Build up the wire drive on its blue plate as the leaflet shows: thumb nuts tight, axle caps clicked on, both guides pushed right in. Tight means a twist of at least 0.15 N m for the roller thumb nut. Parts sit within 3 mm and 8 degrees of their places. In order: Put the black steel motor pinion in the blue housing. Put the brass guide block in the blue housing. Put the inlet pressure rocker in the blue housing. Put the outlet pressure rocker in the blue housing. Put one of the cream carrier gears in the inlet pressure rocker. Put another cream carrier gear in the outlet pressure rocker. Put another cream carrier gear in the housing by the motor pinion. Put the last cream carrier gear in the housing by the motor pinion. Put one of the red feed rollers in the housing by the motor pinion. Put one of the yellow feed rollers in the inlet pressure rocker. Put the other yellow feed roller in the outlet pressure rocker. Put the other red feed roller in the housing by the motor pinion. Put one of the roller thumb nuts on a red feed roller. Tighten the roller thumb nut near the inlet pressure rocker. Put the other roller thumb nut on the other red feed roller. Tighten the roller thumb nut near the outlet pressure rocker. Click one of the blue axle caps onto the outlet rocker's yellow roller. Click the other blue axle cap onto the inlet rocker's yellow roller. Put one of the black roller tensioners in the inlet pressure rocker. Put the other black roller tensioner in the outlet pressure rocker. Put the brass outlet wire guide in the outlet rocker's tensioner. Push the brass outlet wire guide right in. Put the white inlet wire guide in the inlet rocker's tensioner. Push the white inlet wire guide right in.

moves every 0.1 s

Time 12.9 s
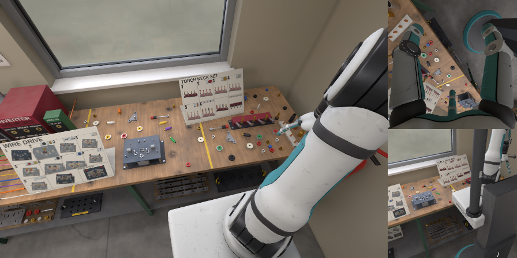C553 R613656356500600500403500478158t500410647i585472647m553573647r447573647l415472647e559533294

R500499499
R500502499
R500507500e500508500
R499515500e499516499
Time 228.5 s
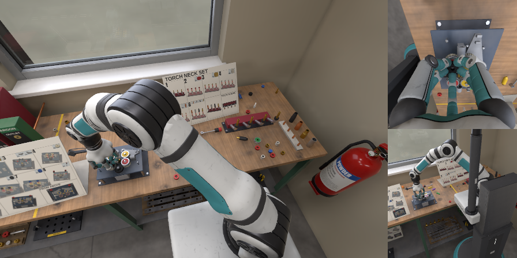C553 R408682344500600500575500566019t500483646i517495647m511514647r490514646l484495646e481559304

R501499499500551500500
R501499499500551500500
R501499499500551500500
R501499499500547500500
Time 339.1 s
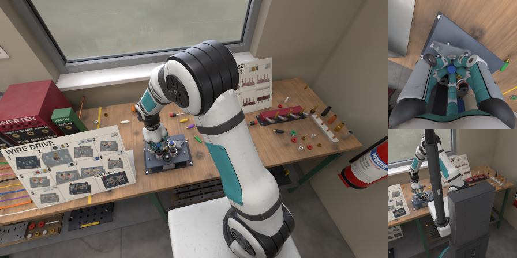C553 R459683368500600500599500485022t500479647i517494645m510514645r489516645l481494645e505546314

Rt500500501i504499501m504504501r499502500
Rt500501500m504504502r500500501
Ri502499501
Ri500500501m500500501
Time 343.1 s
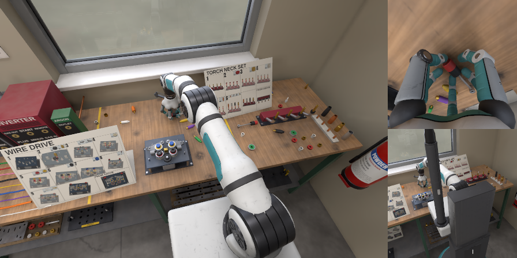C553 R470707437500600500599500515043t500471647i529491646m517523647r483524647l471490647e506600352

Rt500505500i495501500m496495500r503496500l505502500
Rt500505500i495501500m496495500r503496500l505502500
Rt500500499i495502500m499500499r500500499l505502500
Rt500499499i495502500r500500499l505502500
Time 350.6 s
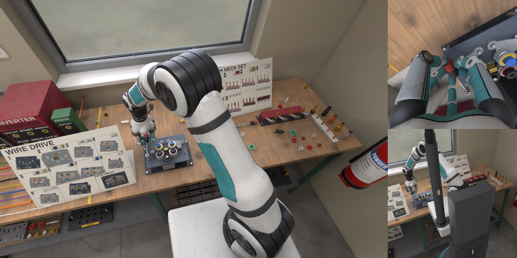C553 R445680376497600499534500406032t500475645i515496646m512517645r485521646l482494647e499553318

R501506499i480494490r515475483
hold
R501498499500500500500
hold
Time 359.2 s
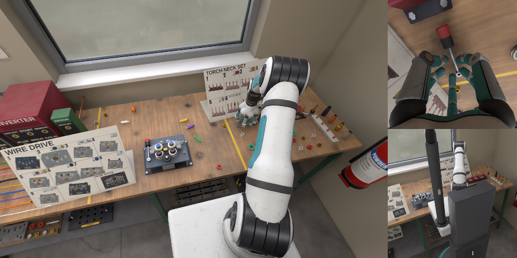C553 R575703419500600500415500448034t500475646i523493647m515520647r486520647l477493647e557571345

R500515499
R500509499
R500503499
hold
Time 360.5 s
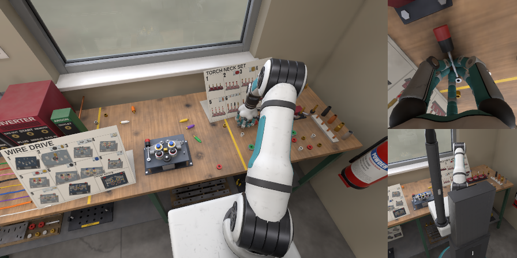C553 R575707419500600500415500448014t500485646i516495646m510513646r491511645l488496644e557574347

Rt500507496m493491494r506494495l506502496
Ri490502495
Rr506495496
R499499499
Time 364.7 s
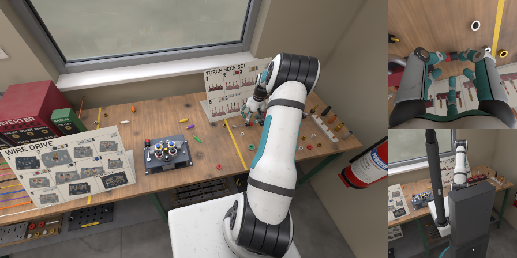C553 R582694419500600500445500583051t500466646i532490647m520527647r481527646l468490646e560568342

hold
hold
R500507498500500500500
R500515498500501500500
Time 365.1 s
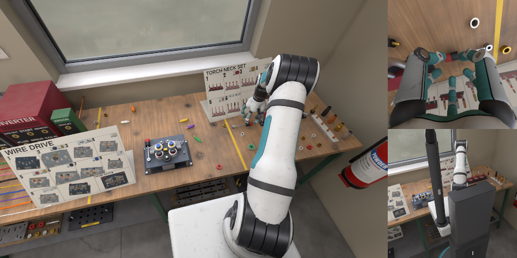C553 R583696419500600500448500586051t500466646i532490647m520527647r481527646l468490646e560569343

R500520498
R500521498500501500500
R500518498
R500513499
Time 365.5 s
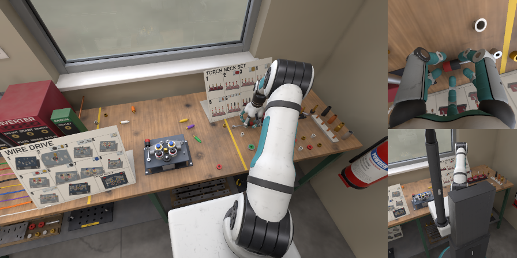C553 R583704419500600500449500586051t500466646i532490647m520527647r481527646l468490646e561574346

R500507499
hold
hold
Rt500501500i498501500m499498500r501499500l501500500
Rt500505500i494502500m497496500r503496500l504501500
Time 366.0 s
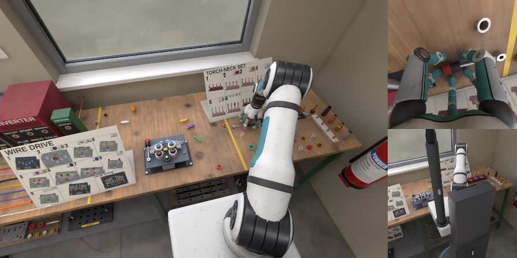C553 R583707419500600500449500586049t500467646i531490647m519526647r481526646l469490646e561575347

Rm497496500
Rt500505500i494502500m497496500r503496500l504501500
Rt500505500i494502499m496496499r503496500l505502500
Rt500504500i494502499m496495499r503496500
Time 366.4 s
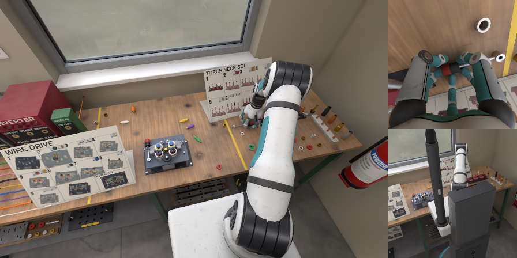C553 R583707419500600500449500586037t500474646i525492647m516522647r484521647l473491647e561575347

Rt500505500i499500499m500499500r503496500l500500499
Rt500505500r503496500l500500499
Rt500505500r503496500
Rt500505500r503496500
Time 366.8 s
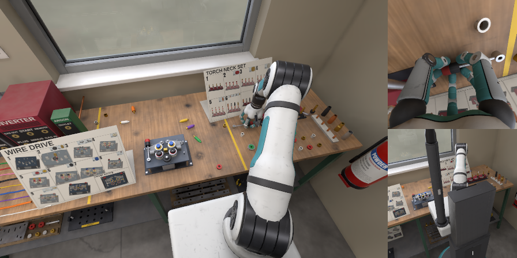C553 R583707419500600500449500586030t500480646i525492647m516522647r488517647l472491647e561575347

Rt500505500r503496500
Rt500505500r500499500
Rt500503498i494502498m495494497r504495497l506502498
Rt500510494i484506492m489485491r510486490l516505493
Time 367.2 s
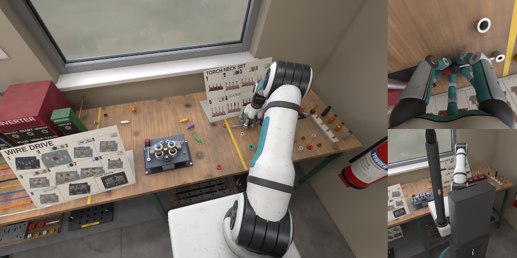C553 R583707419500600500449500586027t500482647i524492646m516522647r488516647l472491646e561575347

Rt500515490i477508487m485479486r515479484l523508488
Rt500512493i483506491m488484490r512484489l518506491
Rm489485491l518507491
hold
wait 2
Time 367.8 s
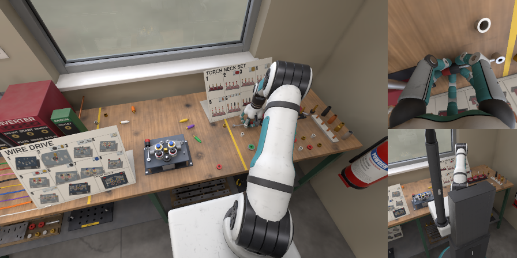C553 R583707419500600500449500586024t500483646i522492645m514520646r489515646l473491646e561575347

R500485499
R498471498
R490464495500494500500
R478465491500487500500t500512493i483506491m488484490r512483488l519508490
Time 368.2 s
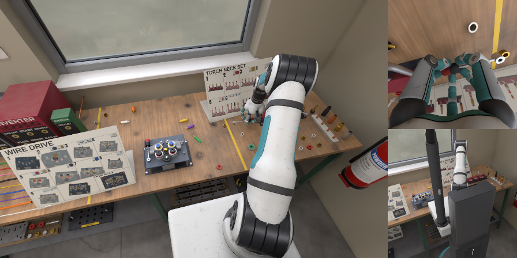C553 R580695418500600500444500583024t500483646i522492645m514520646r489515646l473491646e559568343

R465471487500482500500t500514492i481507489m487482488r514481485l522509488
R455479483500479500500t500515490i478508487m485480486r515479483l524509486
R451485482500477500500t500516490i477508486m484479485r516478482l525510485
R450487481499477500500l525510486
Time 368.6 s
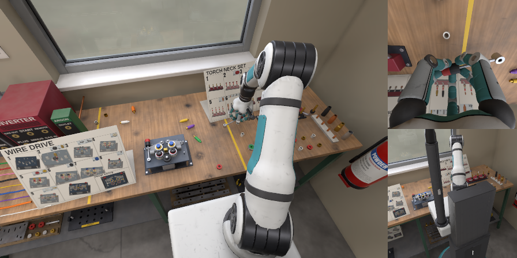C553 R560687411500600501420500560023t500484645i522492645m514520646r489515646l474491646e550557336

R450488481499478501500
R451489481500478501500
R451489481500477501500
R451489481499477500500
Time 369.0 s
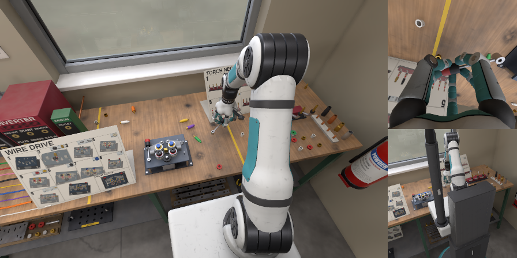C553 R538682403500600500404500529023t500484645i522492645m514519646r489515646l474491646e540549330

R451489481499477500500
R451488481500477501500
R451488481500478501500
R451489481499478501500
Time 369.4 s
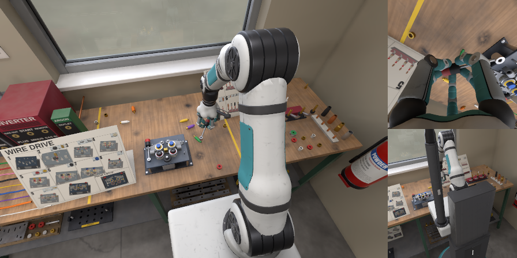C553 R515677395500600500400500495023t500484645i522492645m514519646r489515646l474491646e531545323

R451490482499477501500
R451491482500477501500
R452493482500478501500
R455497482500479501500i478509487m484480486r515477483
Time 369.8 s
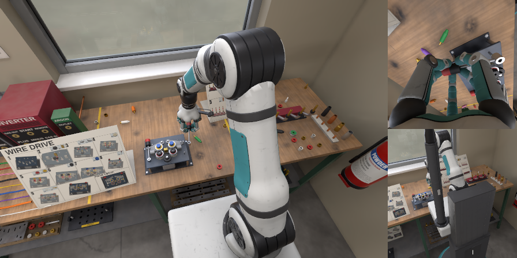C553 R494674388500600500408500461023t500484645i522492645m514519646r489515646l474491646e522543318

R466504486500483501500
R479509491499488501500
R491507496499494501500
Rr516477482l525511485
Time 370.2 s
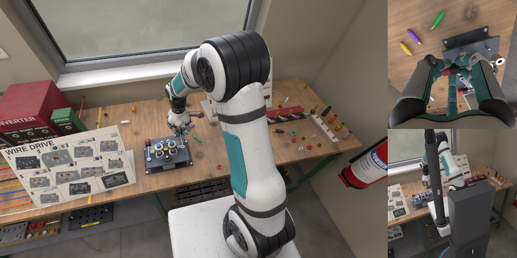C553 R485677384500600499415499447023t500484645i521493645m514520646r489515646l474491646e518544318

hold
hold
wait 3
R502499500t499515491i478507487l524512485
hold
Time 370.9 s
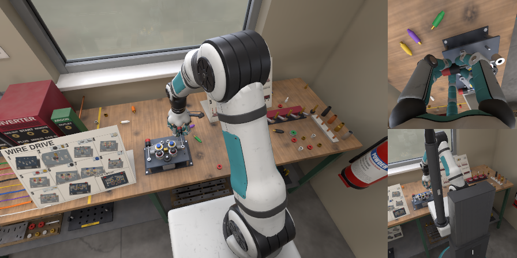C553 R485677384499600499415499447023t500484645i521493645m514520646r489515646l474491646e517544318

hold
hold
R503505498501499501500
R504511498502499502500
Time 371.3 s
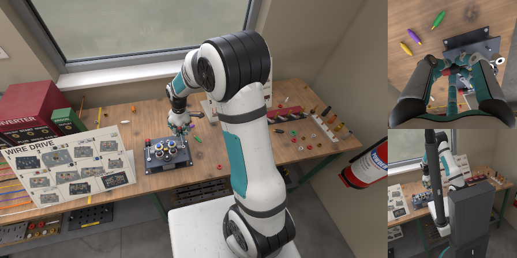C553 R485677385499600499415499447023t500484645i521492645m514519646r489515646l474491646e518544318

R503513498501499502500
R502511499
R502505499
R502500499t499515491i479508488m484481486r516476481
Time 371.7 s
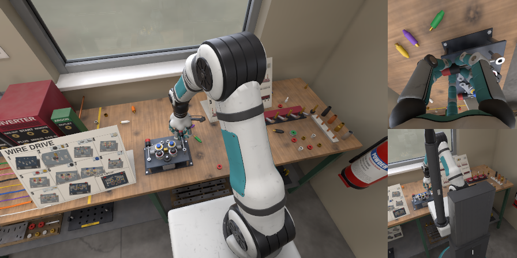C553 R486683384497600500416498446023t500484645i521492645m514519646r489515646l474491646e517546320

hold
hold
hold
R501500500
hold
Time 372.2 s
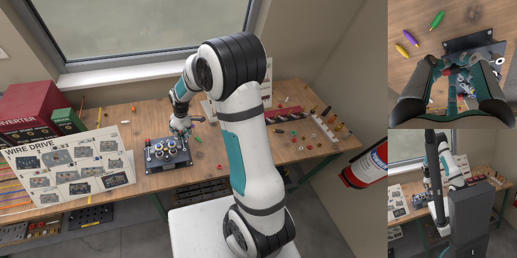C553 R486683384497600500416498446023t500484645i521493645m514520646r489515646l474491646e517546321

R501500499
R501500499
R501502499
R501503499
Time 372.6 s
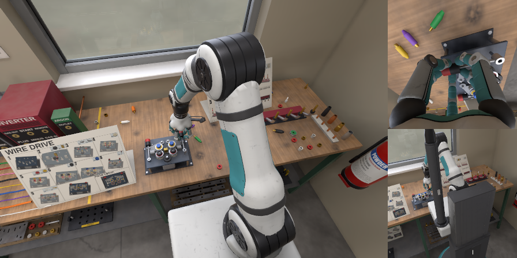C553 R486684384497600500416498446023t500484645i521493645m514520646r489515646l474491646e517546321

R501503499
R501503499
R501504499t499514491i480507488r516477481l525513485
R501504500t499514491
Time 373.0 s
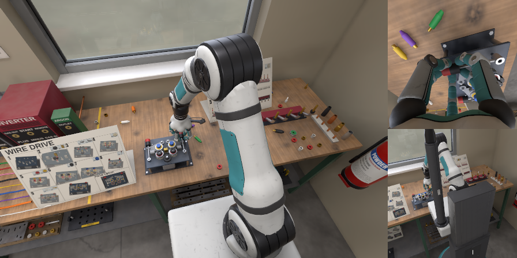C553 R486686384497600500416498446023t500484645i521493645m514520646r489515646l474491646e516547322

R501503500t499514491
R501504499t499514492
hold
R501499500
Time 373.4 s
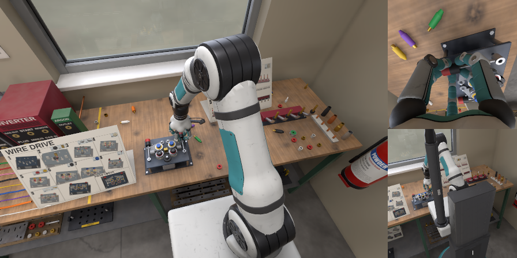C553 R486687384497600500416497446023t500484645i521492645m514519645r489515646l474491646e516548323

Rt499515492i480508489m484482488
R502499499t499515492
Rt499515491
Rt499514491
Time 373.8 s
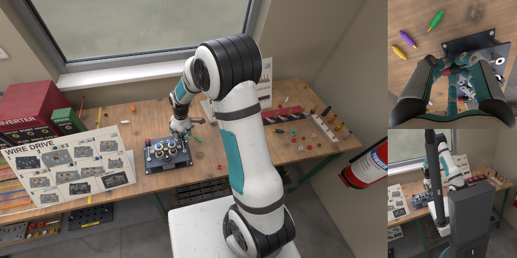C553 R486686384497600500416498446023t500484645i522493645m514519646r489515646l474492646e516547322

Rt499514491
Rt499511494i485505492m487486491r512482487l519510490
Rt500504498i495502497m496495497r504493496l507504497
Rt500499500i501500500m501500500r501500500l500500501
Rr500501500l499500500
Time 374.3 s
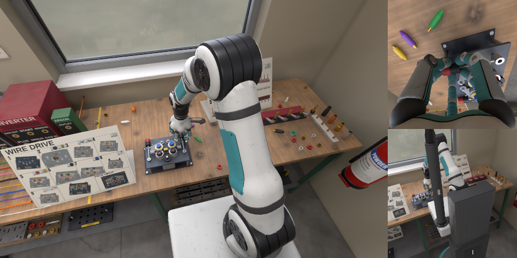C553 R486686384497600500416498446025t500483646i522492645m514520646r488516646l473491646e516547322

Rm500501500
Rt500500499i500500499m501501500r500500499
Rt500498499i502499499m502503500r499502499l498500499
Rt500490500i507498500m505507500r495507499l493498499
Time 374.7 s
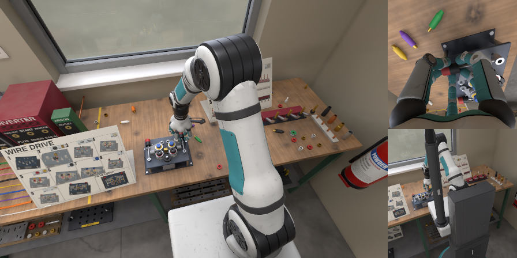C553 R486686384497600500416498446027t500481645i524492645m515521646r487517646l471490646e516547322

Rt500486501i510497501m507510501r493510500l490497500
Rt500490502i507498502m508511502r495507501l493498501
Rt500495501i503499501m504505501l498499501
Ri499500500m500499500l501501500
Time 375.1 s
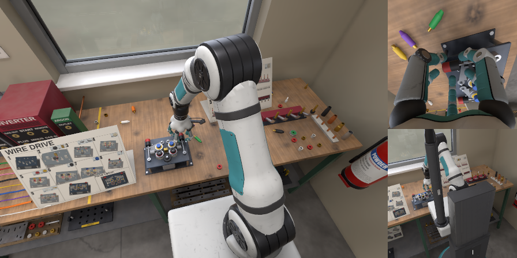C553 R486687384497600500416498446051t500468647i532489647m522531647r481526647l463488646e516547322

Ri498501500m498496500l503501500
Rm497496500l503501500
Rm498497500l503501500
Rl503501500
Rl503501500
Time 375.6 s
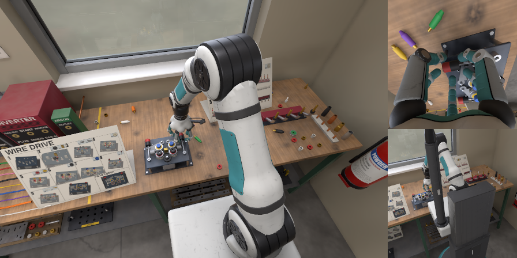C553 R486687384497600500416498446048t500468647i531490647m519526646r481526647l467489646e516547322

R501497499t500502500i498501500m499499500r501499500l501500500
R502487500t500505500i495502500m497496500r503496500l503501500
R505477503t500508500i492503500m495494500r505493500l506502500
R517479514500502500500t500510500i490503500m494492500r506491500l509503500
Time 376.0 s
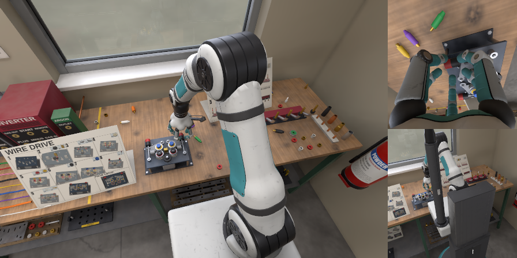C553 R487681385497600501416498446040t500473647i526492647m517523647r484522647l470490646e518545320

R530487527500504499500t500505500i495501500m494491500r503496500l511503500
R536496535500504499500t500505500i495502500m497496500r503495500l510503500
R538501536500504499500t500504500i496501500m497496500r503497500l505502500
R538504535500504499500t500501499i498501499m499498499r501498499l501501499
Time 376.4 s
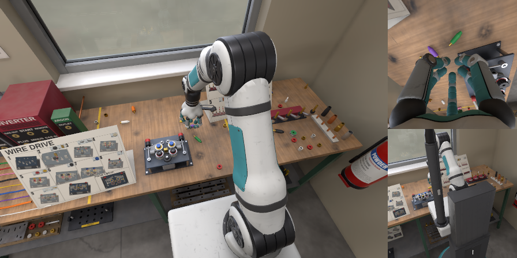C553 R501679399498600500413499451024t500480647i519494647m512516647r488516647l481494647e524548326

R537504534500504499500t500506497i492503496m494492496r505493496l507502496
R534504530500503499500t500501500i499500500m500499500r501499500l502500500
R529504525501503499500
R517502514m502503502
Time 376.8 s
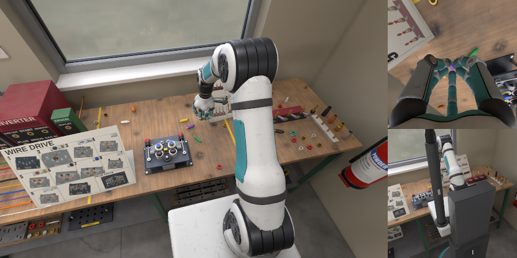C553 R514681411499600500411499455016t500483646i516495646m509512645r490513646l484495645e529554334

R506500504
hold
hold
hold
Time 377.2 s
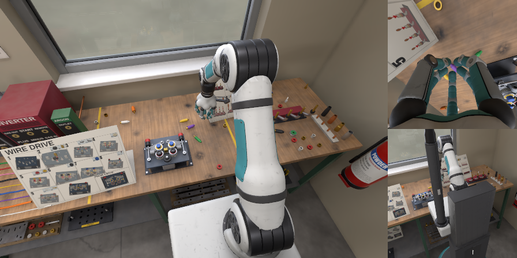C553 R517681414500600501410500456019t500482647i517494647m510514647r490514647l483494646e530555334

hold
R500499499
hold
R500499499
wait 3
B500496500
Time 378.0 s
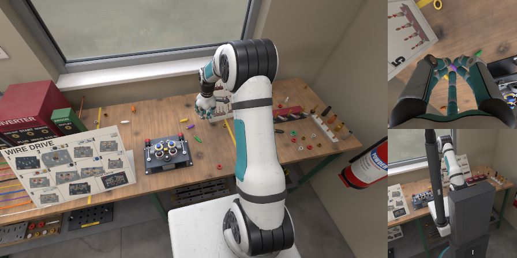C553 R517681413500600501410500456019t500482647i517494647m510514647r490514647l483494646e529555334

B500490500
B501483500
B501476499
B501469499
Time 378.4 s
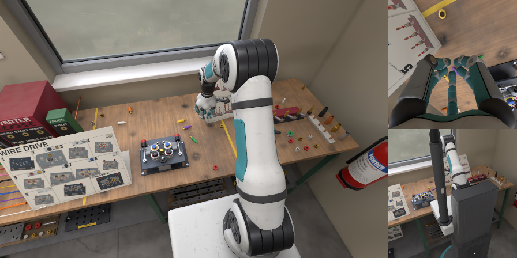C553 R517681414500600501410500456019t500482647i517494647m510514647r490514647l483494646e532555335

B501462500
B501456500
B501451499
B502446499
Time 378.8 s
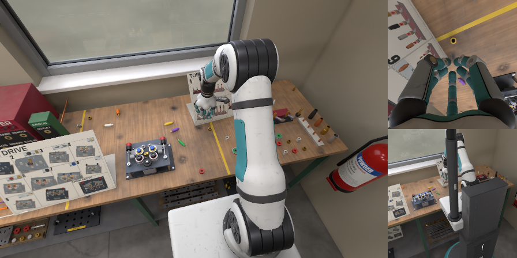C553 R517681414500600501410500456019t500482647i517494647m510514647r490514647l483494646e530555335

B502442499
B502438499
B502435499
B502433499
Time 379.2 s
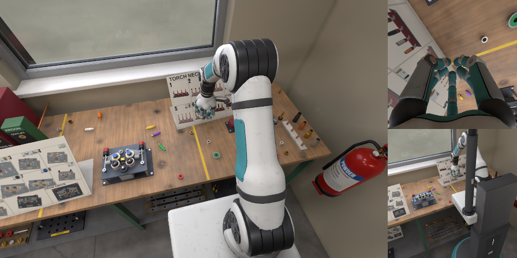C553 R517681414500600501410500456019t500482647i517494647m510514647r490514647l483494646e530555335

B502431498
B502429498
B502429499
B502430499
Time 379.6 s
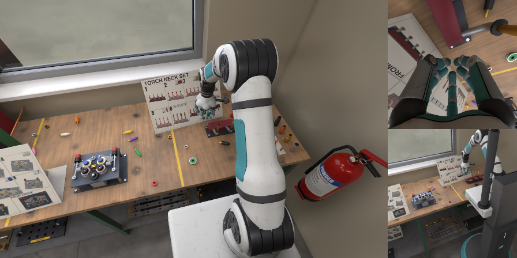C553 R517681413500600501410500456019t500482647i517494647m510514647r490514647l483494646e529555334

B502431499
B502433499
B502436499
B502439499
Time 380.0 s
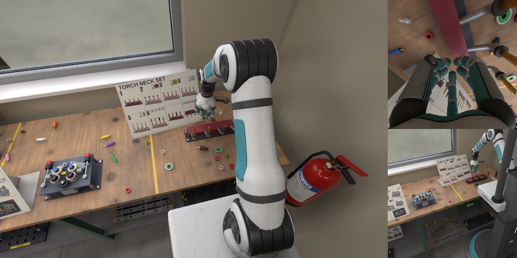C553 R517681413500600501410500456019t500482647i517494647m510514647r490514647l483494646e532555335

B502443499
B502447499
B501453499
B501458499
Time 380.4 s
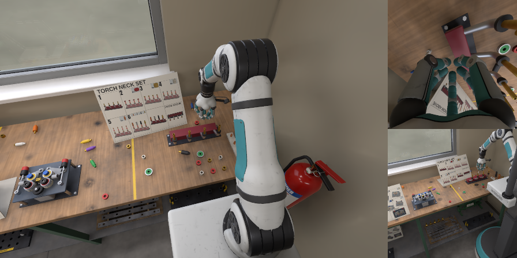C553 R516682413500600500410500456019t500482647i517494647m510514647r490514647l483494646e529555334

B501464499
B501471499
B501478500
B500484500
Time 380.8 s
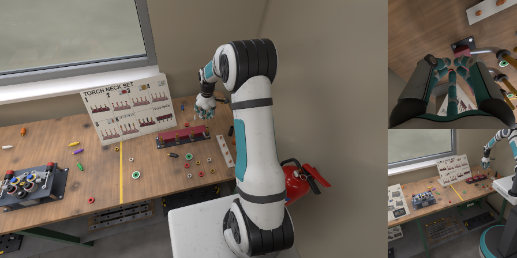C553 R516682413499600501410500456019t500482647i517494647m510514647r490514647l483494646e529555334

B500491500
hold
hold
hold
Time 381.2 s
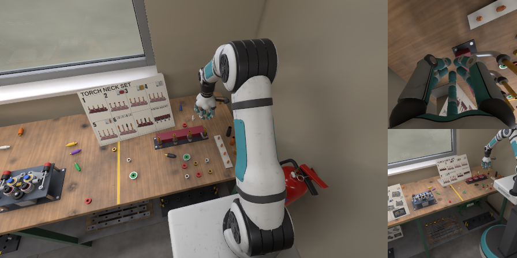C553 R517681413500600501410500456019t500482647i517494647m510514647r490514647l483494646e529555334

hold
hold
R508500511501501500500
R515501524501503500500
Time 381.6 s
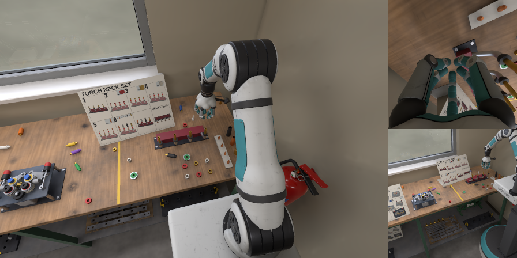C553 R518681416500600501410500457019t500482647i517494647m510514647r490514647l483494646e530556336

R521504534502505500500
R525505541503506499500
R527505545503506499500
R527505546503505499500
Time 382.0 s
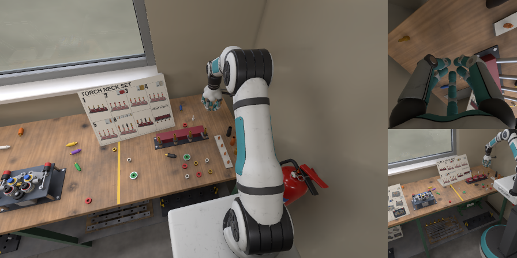C553 R528684433501600504407502464019t500482647i517494647m510514647r490514647l483494646e534567344

R527505546503505499500
R526506544503506500500
R525507540503506500500
R522509537503505500500
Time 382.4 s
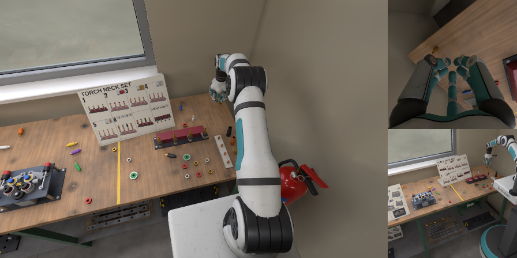C553 R539687453502600507404504472019t500482647i517494647m510514647r490514647l483494646e539585354

R518511531503504499500
R513514522503503499500
R507510512502502500500
R503503504
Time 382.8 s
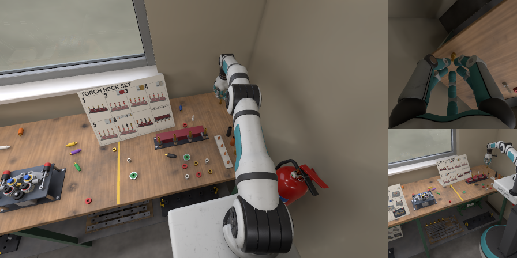C553 R545692463503600509403505477019t500482647i517494647m510514647r490514647l483494646e541603358

hold
R500499498
hold
hold
